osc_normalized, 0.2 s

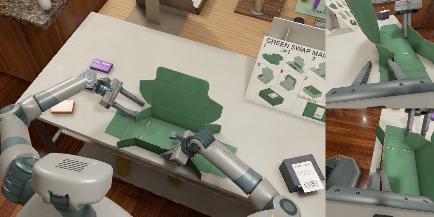R 504 56 20, -6 57 -82, 99 14 2, 3. L 630 266 26, 20 -82 -53, -97 -23 -1, 62. Base. Camera -70 -306 1299, 49 31 -82, 52 -85 -1

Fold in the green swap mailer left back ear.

[0.002, -0.002, -0.001, 0.000, 0.000, 0.000, 1.00, 0.010, -0.173, 0.011, -0.027, -0.002, -0.062, -0.04, 0.000, 0.000, 0.000]
